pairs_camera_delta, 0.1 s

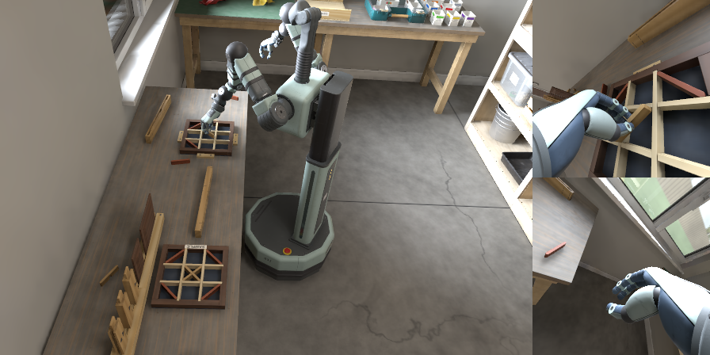R -2 -656 2224, -6 72 69, -87 -38 31, 16, tips 13 25 104, 20 53 105, 5 54 105, -8 34 55. L -281 -225 1973, -8 75 65, 71 -42 56, 1, tips 12 -31 104, 20 -45 105, 6 -46 105, -8 -36 47. Base. Camera 1277, 7 -72 -69

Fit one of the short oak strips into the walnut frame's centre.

R: position x=+0 y=+0 z=+0 rotation rx=+0.1 ry=+0.0 rz=+0.0 grip=+1 thumb thumb_x=+0 thumb_y=+0 thumb_z=+0 index index_x=+0 index_y=+0 index_z=+0 middle middle_x=+0 middle_y=-1 middle_z=+0 ring ring_x=+0 ring_y=+0 ring_z=+0 | L: position x=-2 y=+1 z=+3 rotation rx=-0.2 ry=-0.2 rz=+0.1 grip=-1 thumb thumb_x=+1 thumb_y=-8 thumb_z=-2 index index_x=-1 index_y=+4 index_z=-2 middle middle_x=+0 middle_y=+3 middle_z=-1 ring ring_x=+0 ring_y=+0 ring_z=+0 | base forward=+0 left=+0 turn_left=+0.0
